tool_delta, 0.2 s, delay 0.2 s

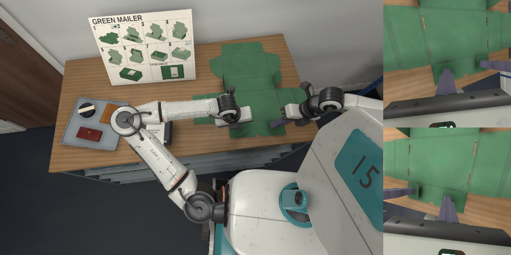R 312 793 311, -34 94 5, 94 34 4, 0. L 165 793 305, 33 94 8, 94 -33 4, 0. Base. Camera 819, -5 93 36, 100 5 0

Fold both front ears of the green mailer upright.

R511509483494500500500 L511490483506500500500 B500500500
